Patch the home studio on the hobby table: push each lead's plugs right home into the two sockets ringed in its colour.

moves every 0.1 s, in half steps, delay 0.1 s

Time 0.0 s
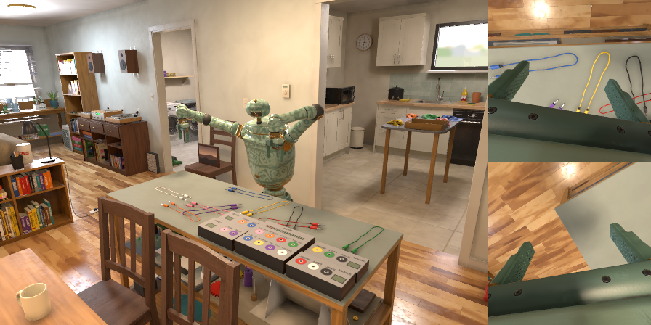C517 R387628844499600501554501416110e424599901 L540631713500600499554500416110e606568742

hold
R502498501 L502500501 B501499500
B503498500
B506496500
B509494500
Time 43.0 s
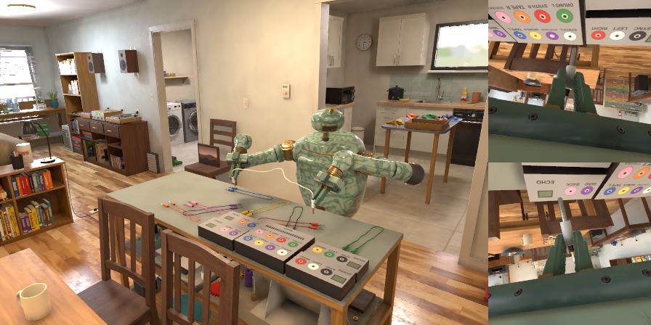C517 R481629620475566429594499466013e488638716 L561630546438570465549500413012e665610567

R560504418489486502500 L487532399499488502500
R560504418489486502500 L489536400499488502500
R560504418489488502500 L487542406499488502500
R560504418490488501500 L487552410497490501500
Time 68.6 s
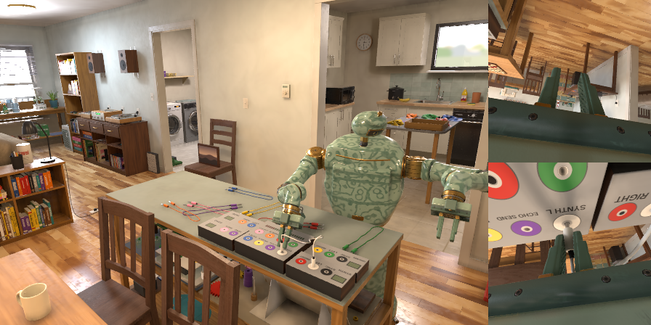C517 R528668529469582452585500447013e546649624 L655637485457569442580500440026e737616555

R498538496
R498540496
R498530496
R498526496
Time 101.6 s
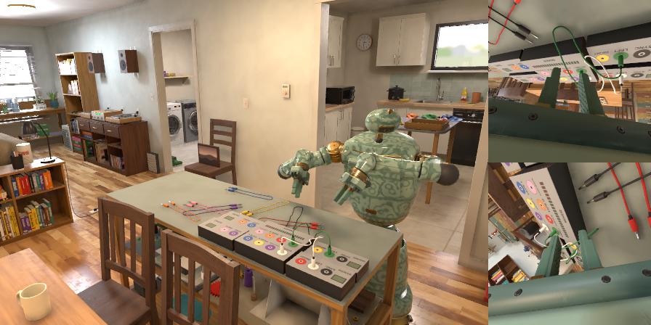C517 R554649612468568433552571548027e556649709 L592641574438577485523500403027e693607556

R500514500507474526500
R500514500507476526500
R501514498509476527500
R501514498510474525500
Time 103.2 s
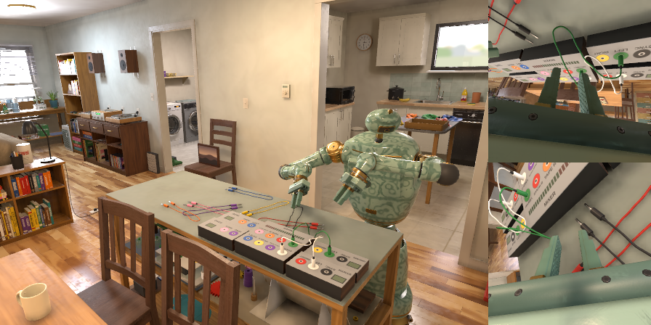C517 R554664611471561427447553566027e558653719 L592641574438577485523500403027e693607556

R499516497506476528500
R499516497508476529500
R501518498509476527500
R500516496506476528500
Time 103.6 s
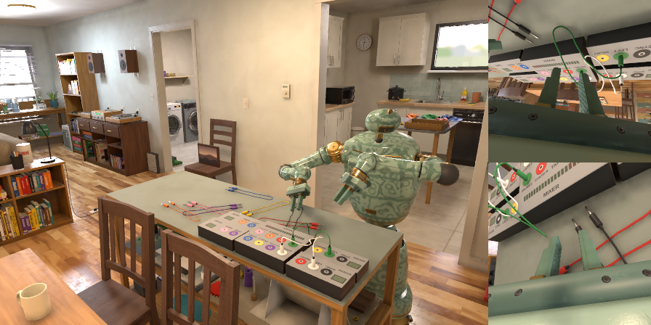C517 R553668610472560425426536557027e558654720 L592641574438577485523500403027e693607556

R500518496506476528500
R500518496506476528500
R500518496506478528500
R500516496505478525500
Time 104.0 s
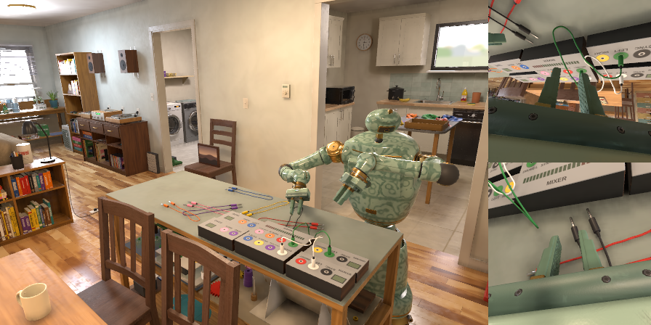C517 R553672609474558423411516543027e559654722 L592641574438577485523500403027e693607556

R499512494504482519500
R499508497503488514500
hold
hold
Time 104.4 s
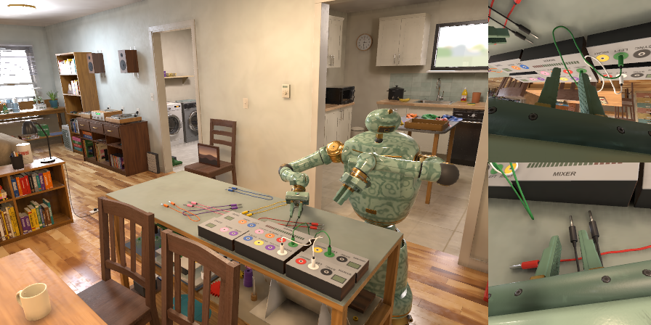C517 R553675608475557422405501530027e559653722 L592641574438577485523500403027e693607556

R502500501500500500500
hold
R500498500
R500498500
R499502494
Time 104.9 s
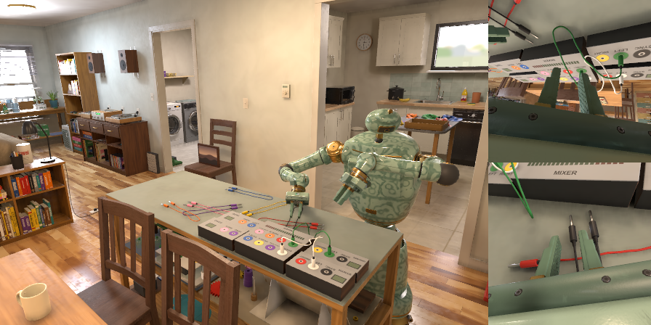C517 R553675608475557422405500530027e559653722 L592641574438577485523500403027e693607556

R494510487500502500500
R491520477
R490528475500502500500
R491532477500502500500
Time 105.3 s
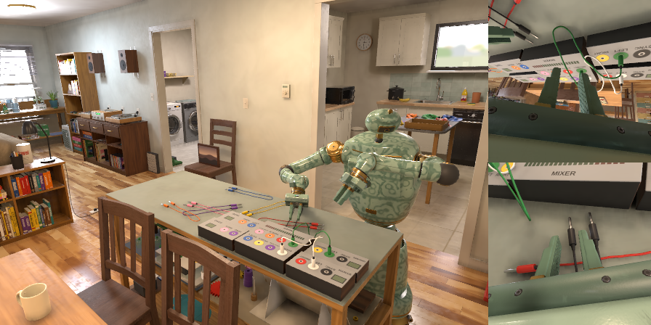C517 R552678605475557422405500531027e559655719 L592641574438577485523500403027e693607556

R493532481
R496528488
R499520494
R500510500
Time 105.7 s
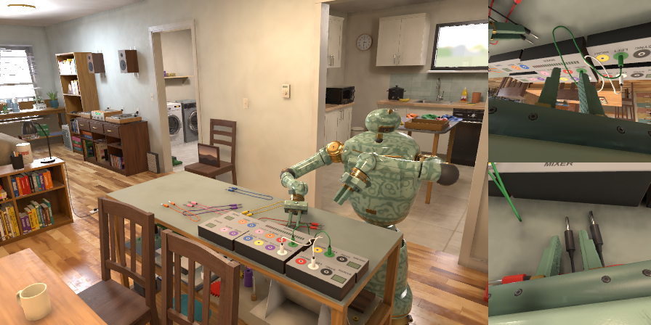C517 R550685600474557422405500531027e560659716 L592641574438577485523500403027e693607556

R502504501
hold
hold
hold
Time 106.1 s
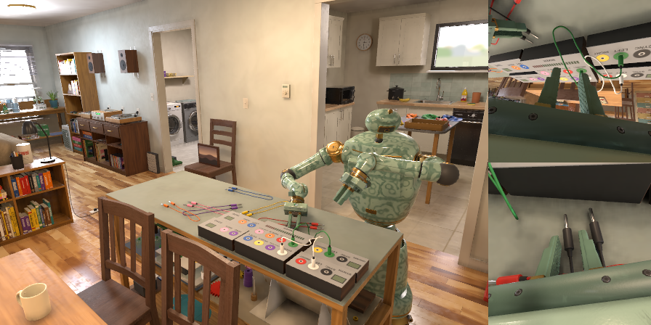C517 R550687600474557422405500531027e561660716 L592641574438577485523500403027e693607556

R500500500
R500502500
R502502501
hold
hold
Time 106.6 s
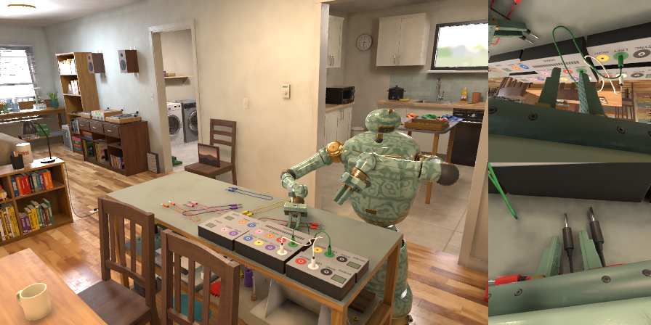C517 R550687600474557422405500531027e561660716 L592641574438577485523500403027e693607556

hold
R500502500
R500504500
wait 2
R502504497500502500500
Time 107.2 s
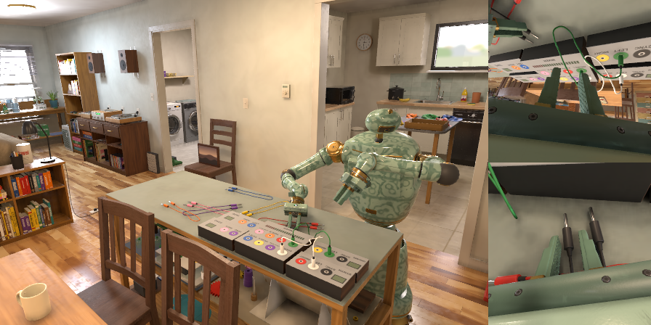C517 R550687600474557422405500531027e561660716 L593641574438577485523500403027e693607556

R502502494501504498473
R503502492501502498500
hold
hold
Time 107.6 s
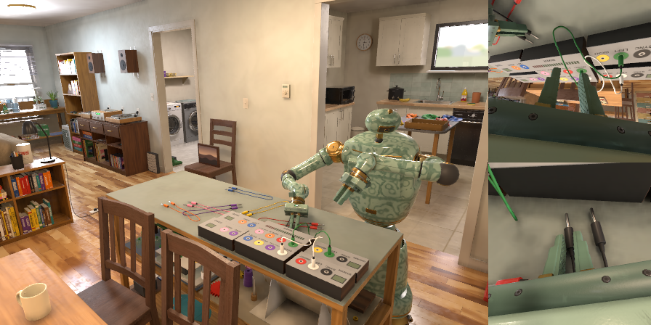C517 R550687599473557423406500533013e561661714 L592641574438577485523500403027e693607556

hold
hold
R500498500
R503484499495502492500e502502501
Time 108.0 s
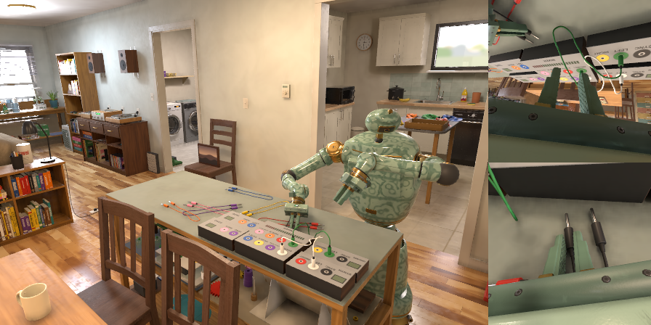C517 R550687599473557423406500533013e561661714 L592641574438577485523500403027e693607556

R505464496493504486500e499498502
R510442492488504478500
R514426485482504472500
R520424480482506469500
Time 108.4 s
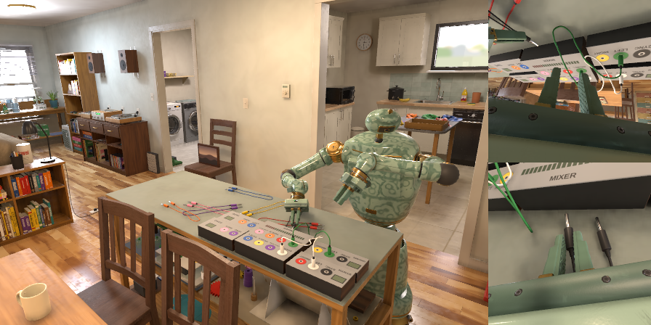C517 R551678598478555419407515535013e561660714 L592641574438577485523500403027e693607556

R522424476482506469500
R524424475482506469500
R525424473482506469500
R526426471482506469500
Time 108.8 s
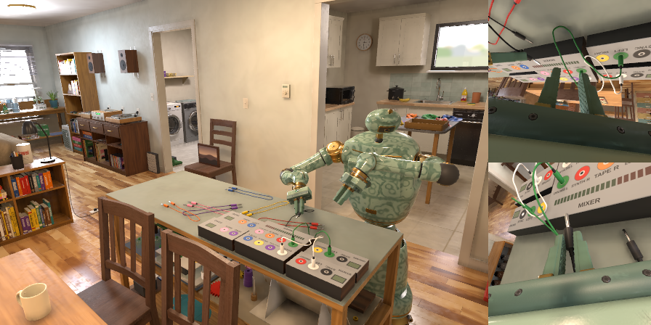C517 R556662592486548413416540536013e559657710 L592641574438577485523500403027e693607556

R527426470482508469500
R528426471482508469500
R528428471482506469500e507506459
R527426470480506468500
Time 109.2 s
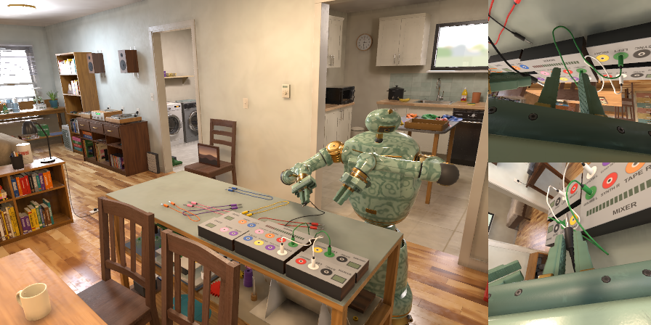C517 R562646585491538408430563533013e559656702 L592641574438577485523500403027e693607556

R524428470482506469500
R526426471482506469500
R526428471482506469500
R525426473482508469500
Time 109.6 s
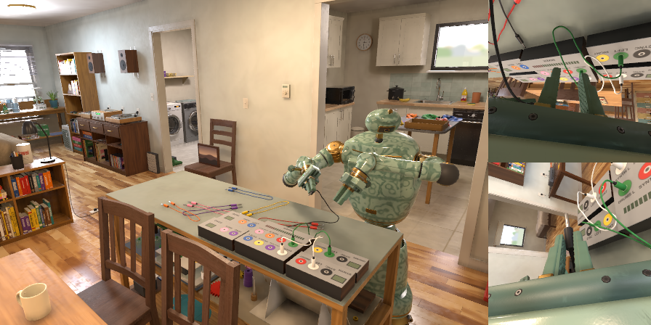C517 R568630578494527404449582526013e561656693 L592641574438577485523500403027e693607556

R524426475482508469500
R524426475482506469500e523500446
R521426475480506468500
R520428477480508468500
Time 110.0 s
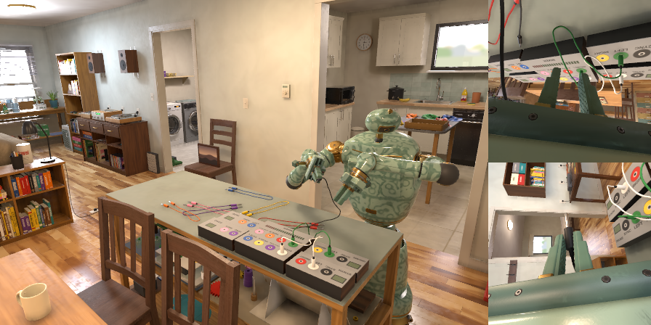C517 R572614572494515401471594516013e564655681 L592641574438577485523500403027e693607556

R519426479481508471500
R515424481481508471500
R514426483482506469500
R513424487482506469500
